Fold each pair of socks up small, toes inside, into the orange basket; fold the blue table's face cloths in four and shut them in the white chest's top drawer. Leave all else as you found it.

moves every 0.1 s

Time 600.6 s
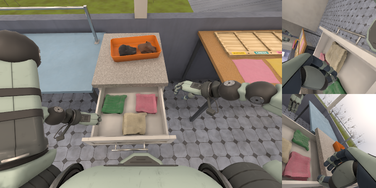C558 R544618327478596516422473556022t513523604i517557605m503557605r490557602e619559258 L438648302500597524400500499000t513463603i519455606m503459605r490458602e426541305 E500557

R515495498502505503500 L498505482
R507497498501503501500 Lt499499500
Li499502499
hold
L500500499
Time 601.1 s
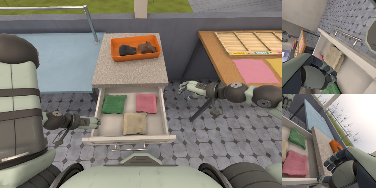C558 R547617326477596518425470559022t513523604i517557605m503557605r490557602e621564252 L438649299500597524400500499000t512462603i518455606m503459605r490458602e424543305 E500557

L500500499501500500500
hold
R498499498
hold
hold
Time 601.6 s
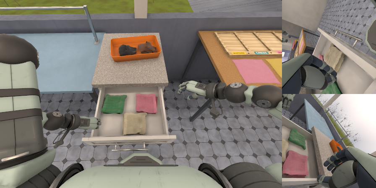C558 R546617326477596518425470559022t513523604i517557605m503557605r490557602e621564252 L438649299500597525400500499000t512462603i518455606m503459605r490458602e424543305 E500557

hold
B496500500
B483500501
B467500502
B455500502
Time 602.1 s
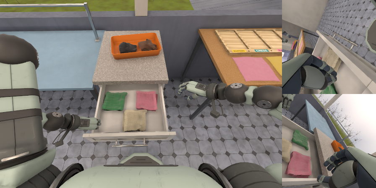C558 R546617324477596518425471559022t513523604i517557605m503557605r490557602e621564251 L438649297500597525400500499000t512462603i518455606m503459605r490458602e424543305 E500557

B451499502
B455499502
B468500502
B485500501
hold
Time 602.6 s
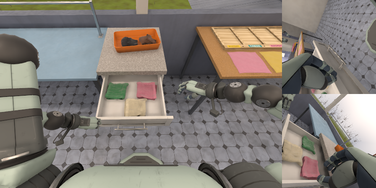C557 R546617327477595519425470558022t513523604i517557605m503557605r490557602e621563255 L438649300500597526400500499000t512462603i518455606m503459605r490458602e424543308 E500557

hold
hold
hold
hold
hold
